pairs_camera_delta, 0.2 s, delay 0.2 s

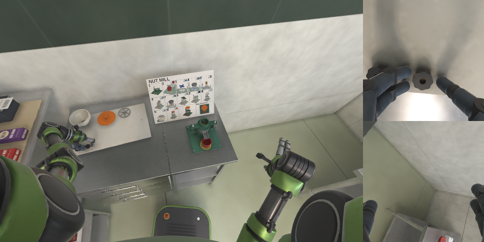R 414 151 703, 42 -21 88, 33 -87 -37, 126, tips 0 -75 146, 12 74 147, -12 74 147. L -571 153 962, 0 55 84, 96 -24 16, 35, tips 0 27 145, 12 -25 147, -12 -26 146. Base. Camera 918, 0 -55 -84

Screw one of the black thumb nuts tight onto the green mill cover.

R: position x=+0 y=+0 z=+0 rotation rx=+0.0 ry=-0.1 rz=+0.1 thumb thumb_x=+0 thumb_y=+0 thumb_z=+0 index index_x=+0 index_y=+0 index_z=+0 middle middle_x=+0 middle_y=+0 middle_z=+0 | L: position x=+0 y=+0 z=+0 grip=-14 thumb thumb_x=+0 thumb_y=-8 thumb_z=+0 index index_x=+0 index_y=+8 index_z=+0 middle middle_x=+0 middle_y=+6 middle_z=+0 | base forward=+0 left=+0 turn_left=+0.0
